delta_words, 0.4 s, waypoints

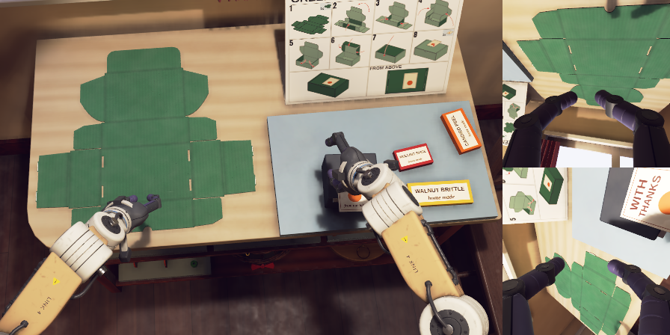R 177 1169 487, -25 79 57, 10 60 -79, 50, tips 0 -33 146, 0 33 147. L -220 1187 402, 14 81 57, -99 17 -1, 20, tips 0 18 146, 0 -18 147. Base. Camera 1389, 1 93 37, 100 -1 0

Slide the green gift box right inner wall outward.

R right 1 near 1 close 1t500500500i500500500 L right 1 up 1 near 1 open 1t500500500i500500500 B517525498
